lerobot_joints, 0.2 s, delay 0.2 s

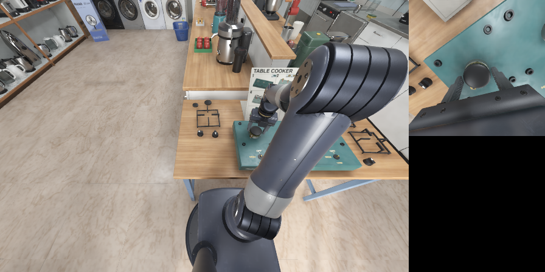R joints 17 26 98 0 56 -2, 441 -115 99, 0 1 -100, -26 -97 -1, 67. Torso joints 461. Base. Head 0 55. Camera 13 153 656, 57 0 -82, 0 -100 0
{"j1.pos": 17.1, "j2.pos": 26.4, "j3.pos": 97.6, "j4.pos": 0.5, "j5.pos": 55.9, "j6.pos": -2.4, "grip.pos": 61, "t1.pos": 460.6, "forward.pos": 0.0, "left.pos": 0.0, "turn_left.pos": 0.0, "pan.pos": -0.1, "tilt.pos": 54.9}

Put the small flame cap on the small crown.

{"j1.pos": 17.0, "j2.pos": 26.1, "j3.pos": 97.2, "j4.pos": 0.4, "j5.pos": 56.5, "j6.pos": -2.3, "grip.pos": 67, "t1.pos": 460.7, "forward.pos": -0.1, "left.pos": 0.2, "turn_left.pos": 0.0, "pan.pos": 0.0, "tilt.pos": 54.8}
